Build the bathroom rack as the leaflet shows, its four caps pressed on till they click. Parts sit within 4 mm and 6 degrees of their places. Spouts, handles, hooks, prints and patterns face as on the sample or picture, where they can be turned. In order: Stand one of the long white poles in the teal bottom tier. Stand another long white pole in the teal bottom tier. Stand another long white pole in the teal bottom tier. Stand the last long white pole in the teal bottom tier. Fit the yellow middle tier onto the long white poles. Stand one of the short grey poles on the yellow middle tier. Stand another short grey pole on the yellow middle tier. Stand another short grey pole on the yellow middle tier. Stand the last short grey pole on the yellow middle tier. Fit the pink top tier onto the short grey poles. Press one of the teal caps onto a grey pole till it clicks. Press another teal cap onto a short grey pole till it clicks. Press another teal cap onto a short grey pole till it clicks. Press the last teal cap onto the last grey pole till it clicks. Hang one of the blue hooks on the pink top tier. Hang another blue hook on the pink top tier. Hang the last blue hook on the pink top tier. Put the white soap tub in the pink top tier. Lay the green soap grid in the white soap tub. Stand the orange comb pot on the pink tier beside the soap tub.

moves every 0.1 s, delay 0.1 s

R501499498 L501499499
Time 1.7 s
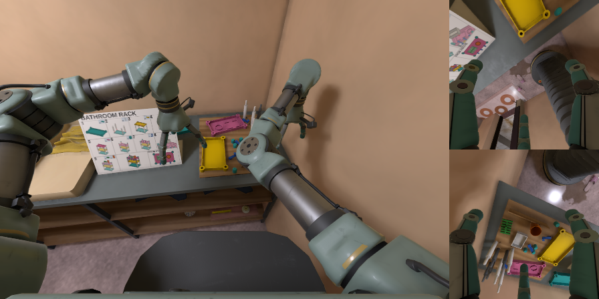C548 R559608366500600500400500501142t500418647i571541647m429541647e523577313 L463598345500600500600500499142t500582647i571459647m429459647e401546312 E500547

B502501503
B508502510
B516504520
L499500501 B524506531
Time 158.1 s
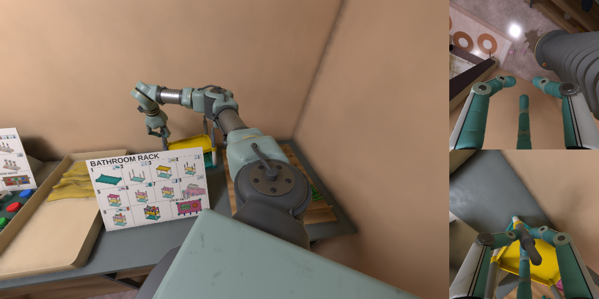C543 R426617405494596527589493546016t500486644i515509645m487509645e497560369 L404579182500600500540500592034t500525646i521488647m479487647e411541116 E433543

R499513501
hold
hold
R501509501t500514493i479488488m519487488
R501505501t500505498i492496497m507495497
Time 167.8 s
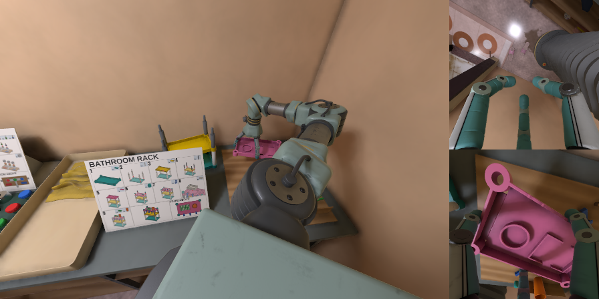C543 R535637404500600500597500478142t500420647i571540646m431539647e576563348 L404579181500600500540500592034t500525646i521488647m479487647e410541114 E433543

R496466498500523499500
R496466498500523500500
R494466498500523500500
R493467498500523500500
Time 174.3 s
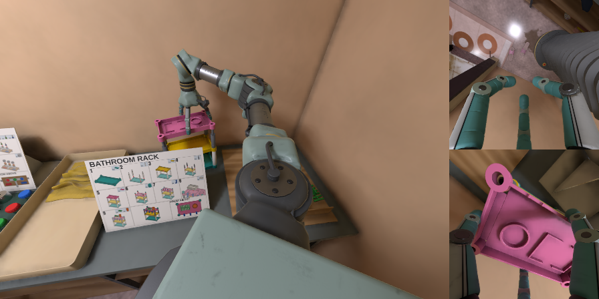C543 R466599404500600500408500461142t500421647i571540646m431539647e526554370 L404579181500600500540500592034t500525646i521488647m479487647e411541114 E433543

R501505498t503513503
R501505498t503512503
R501505498t503512503
R500504498t503512503
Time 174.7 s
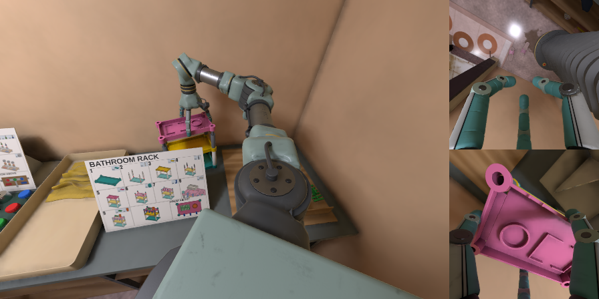C543 R466602404500600500408500462142t500421647i571540646m431539647e526555370 L404579181500600500540500592034t500525646i521488647m479487647e411541114 E433543

R500504498t503512503
R501504498500500500500t503512503m524492505
R501505498t503512503
R501505498t503512503
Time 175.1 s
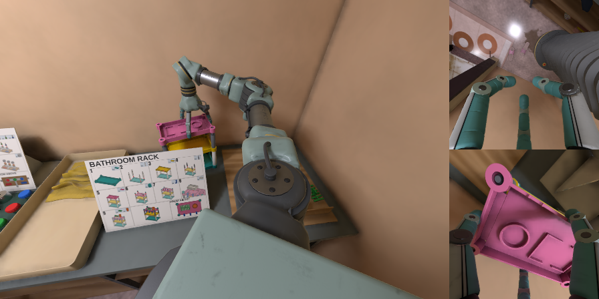C543 R466604404500600500408500462142t500421647i571540646m431539647e527556370 L404579181500600500540500592034t500525646i521488647m479487647e411541114 E433543

R501505498t503512503
R501504498t503512504
R501504498t503512504
R500504499t503512503
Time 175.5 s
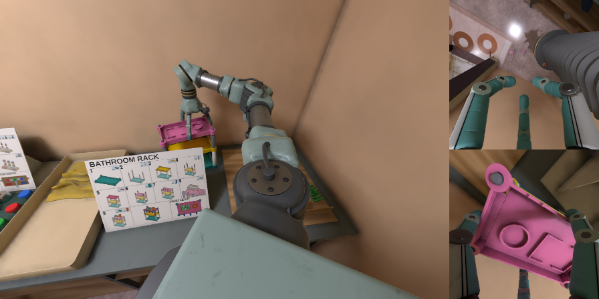C543 R466607404501600500408500462142t500421647i571540646m431539647e527557370 L404579181500600500540500592034t500525646i521488647m479487647e411541114 E433543

Rt503513503
Rt503513503
R501499498t503512503
Rt503512503
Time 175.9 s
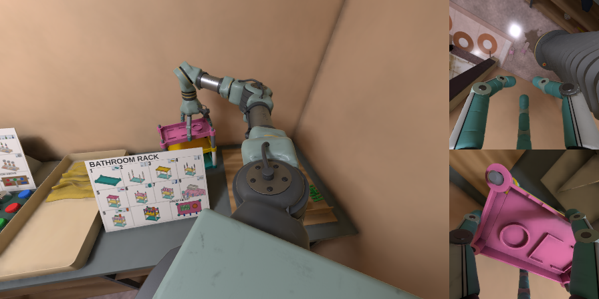C543 R466608404500600499408500462142t500421647i571540646m431539647e527557370 L404579181500600500540500592034t500525646i521488647m479487647e411541114 E433543

Rt503512503
Rt502509503i481491506m518494505
Rt501503501i494497502m506498502
Rt500499500i501500500m499500500
Rt500498500i502501499m499501500
Rt500497500i502501499m498502500
Rt500497499i503502498m498502499
Rt500494496i505504496m495504496
Rt500495497i503503498m495504496
Ri501501499m497503498
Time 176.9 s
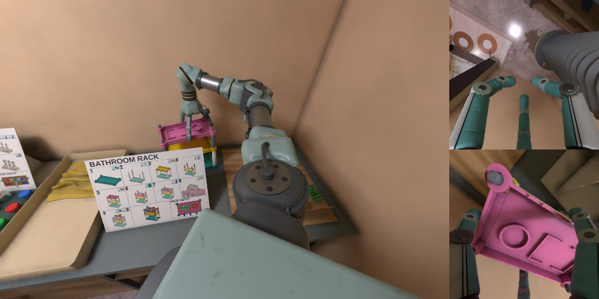C543 R466609404500600499408500462142t500415645i576543644m426542645e527557370 L404579181500600500540500592034t500525646i521488647m479487647e411541114 E433543

hold
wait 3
R501498499
R501497499
hold
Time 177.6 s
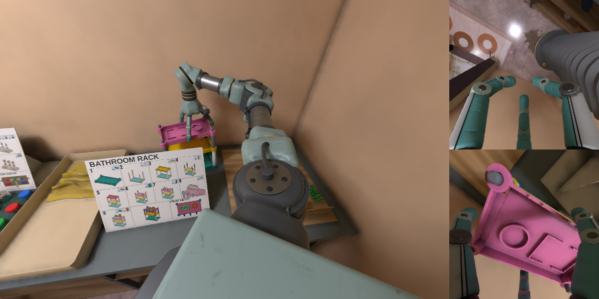C543 R466608404500600499408500462142t500411643i577544643m423545643e527557370 L404579181500600500540500592034t500525646i521488647m479487647e411541114 E433543

R500497499
R500494499
R500489499
R501483499
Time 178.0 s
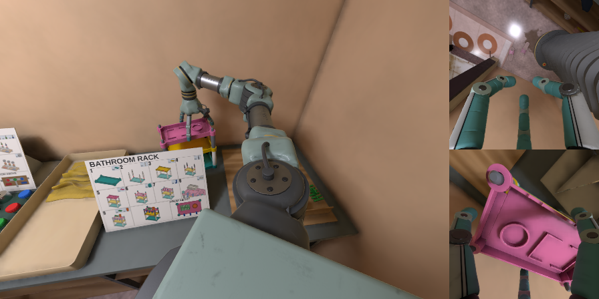C543 R466607404500600499408500462142t500411643i577544643m423545643e527557370 L404579181500600500540500592034t500525646i521488647m479487647e411541114 E433543

R501480498
R501481498
R501485498
R501491499
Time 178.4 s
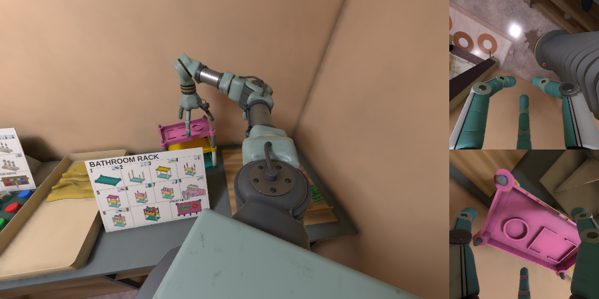C543 R466601404500600499408500462142t500411643i577544643m423545643e526555370 L404579181500600500540500592034t500525646i521488647m479487647e411541114 E433543

hold
hold
hold
R501491498t500505503i497498502m505497503
R504483498500499500500t500513504i490494504m511493504
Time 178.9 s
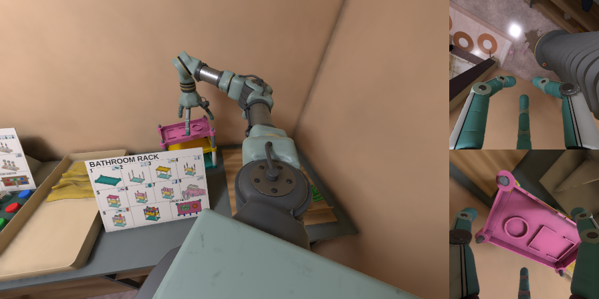C543 R466600404500600499408500462142t500411643i577544643m423545643e526554370 L404579181500600500540500592034t500525646i521488647m479487647e411541114 E433543

R512475499500497500500m511493503
R525475499499496501500t500509501i492496502m509495501
R541483499499495501500t500503500i489494501m511494500
R555495500498494501500i489494500m511494500
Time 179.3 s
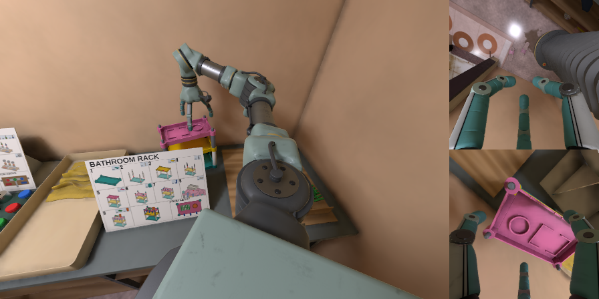C543 R469594404500600499409500459137t500424647i567538647m435538647e529552370 L404579181500600500540500592034t500525646i521488647m479487647e411541114 E433543

R564507500498493501500t500504500i490494500m511494500
R567515499498492501500t500509500i490495500m511494500
R566520497499492501500t500510500i490494500m511494500
R565522495499493501500t500509500i490494500m511494500
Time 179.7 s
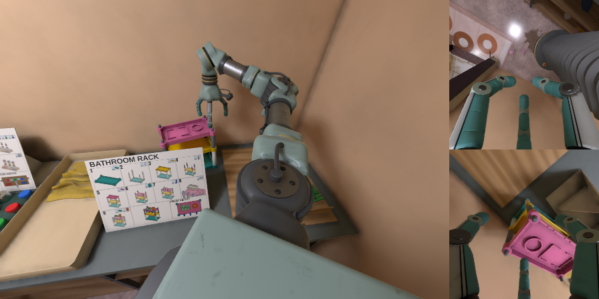C543 R490595404499600497412497452114t500429647i555532647m447531646e546552366 L404579181500600500540500592034t500525646i521488647m479487647e411541114 E433543

R564523491499493501500t500508500i490494500m511494500e552500476
R564523487498493501500t500509500i490494500m510494500e550503473
R563523483498493502500t500509500i490494500m510494500
R562522480498493502500t500510500i490494500m510494500
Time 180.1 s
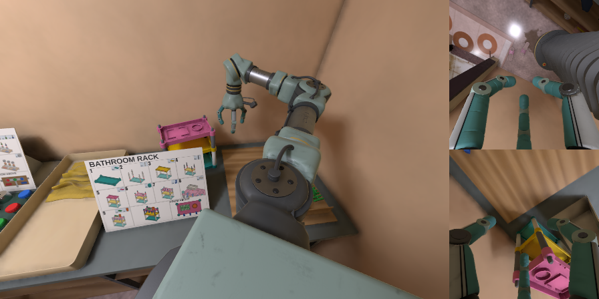C543 R512603402498600495417496444088t500441647i543525647m460524646e565552357 L404579181500600500540500592034t500525646i521488647m479487647e411541114 E433543

R561522476499493501500t500510500i489494500m510494500
R559522472499492501500t500509500i489494500m510494500e542504463
R558522468498492501500t500511500i489494500m510494500e541506460
R556523466498492501500t500512500i490495500m504497500e536509458
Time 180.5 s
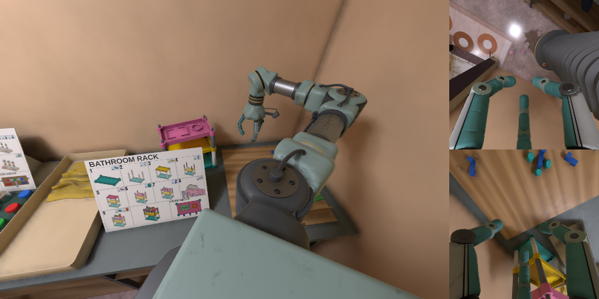C543 R534612394496600493423493437061t500453647i531518647m472517647e582552344 L404579181500600500540500592034t500525646i521488647m479487647e410541114 E433543

R554525464498493501500t500513500i495497500m504497500
R551529465499493501500t500513500i496498500
R546536467499493501500t500507500m501499500
R540543470498493501500t500504498i493496497m507496497e518517468
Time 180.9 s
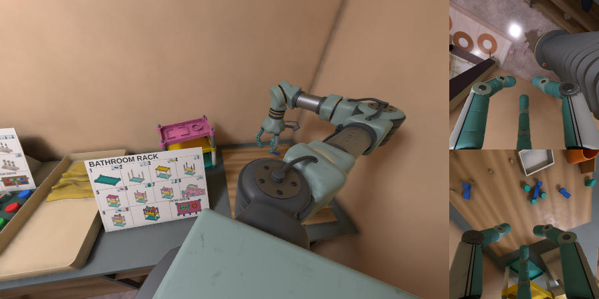C543 R553621382496599491429490430040t500468647i522513647m477513647e594555329 L403579181500600500540500592034t500525646i521488647m479487647e410541115 E433543

R531550477498493501500t500504500i499499500m501500500e511523477
R523553483498493501500t500506498i495497498m505497498e505526486
R515550491499494501500t500510497i490494495m510495496e500525494
R508544495499495501500t500501500i502501501m498501501e497524499
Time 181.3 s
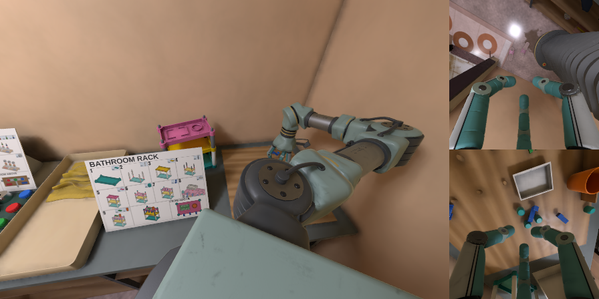C543 R565638373495599488436488424031t500474646i519511646m481511646e599563319 L403579181500600500540500592034t500525646i521488647m479487647e410541115 E433543

R503532498
R501522498
R501512499
R501506499
